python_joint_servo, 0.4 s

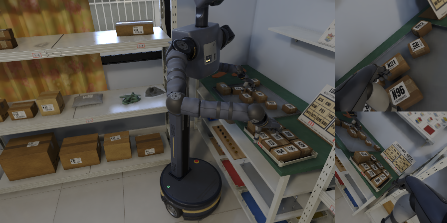R joints 56 49 -60 84 104 -61 -56, 559 -194 296, 3 13 -99, 23 96 14, 96, tips 15 -12 123, 21 106 124, 4 106 125, -13 107 122, -28 104 102. L joints -45 8 48 106 26 -44 19, 136 579 95, 0 0 -100, -56 -83 0, 85, tips 15 3 124, 21 -97 125, 4 -97 125, -12 -98 122, -28 -97 106. Torso joints 923. Base. Camera 806 -1077 940, -60 61 -52, 73 68 -4
right.servo_j([0.970, 0.854, -1.053, 1.475, 1.817, -1.072, -0.984])
right.gripper.move(0.096)
right.move_thumb(0.015, -0.012, 0.123)
right.move_index(0.021, 0.106, 0.124)
right.move_middle(0.004, 0.106, 0.125)
right.move_ring(-0.013, 0.107, 0.122)
right.move_little(-0.028, 0.104, 0.102)
left.servo_j([-0.780, 0.148, 0.836, 1.851, 0.446, -0.767, 0.331])
left.gripper.move(0.085)
left.move_thumb(0.015, 0.003, 0.124)
left.move_index(0.021, -0.097, 0.125)
left.move_middle(0.004, -0.097, 0.125)
left.move_ring(-0.012, -0.098, 0.122)
left.move_little(-0.028, -0.097, 0.106)
torso.move(0.923)
base.move(0.000, 0.000, 0.000)

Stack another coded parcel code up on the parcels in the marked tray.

right.servo_j([0.970, 0.854, -1.052, 1.475, 1.818, -1.072, -0.984])
left.servo_j([-0.720, 0.135, 0.794, 1.718, 0.408, -0.654, 0.301])
left.move_index(0.021, -0.096, 0.125)
left.move_little(-0.028, -0.098, 0.106)
